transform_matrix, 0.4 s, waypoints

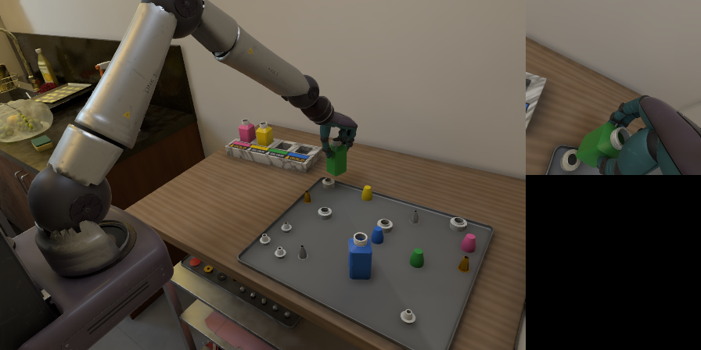R 700 -112 123, 2 -1 -100, 95 -30 2, 39, tips 15 19 124, 24 72 125, 6 72 125, -10 42 56, -22 42 51. Base. Camera -98 -552 627, 63 57 -53, 62 -78 -11
matrix: 0.301 0.953 0.020 0.700 0.954 -0.301 -0.014 -0.112 -0.007 0.024 -1.000 0.123; gripper: 0.039; thumb: 0.015 0.019 0.124; index: 0.024 0.072 0.125; middle: 0.006 0.072 0.125; ring: -0.010 0.042 0.056; little: -0.022 0.042 0.051
base: 0.000 0.000 0.000

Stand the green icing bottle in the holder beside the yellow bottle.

matrix: 0.006 1.000 0.026 0.751 1.000 -0.006 -0.001 0.045 -0.001 0.026 -1.000 0.121; gripper: 0.024; thumb: 0.015 0.040 0.119; index: 0.023 0.062 0.123; middle: 0.006 0.062 0.122; ring: -0.010 0.043 0.056; little: -0.021 0.042 0.051
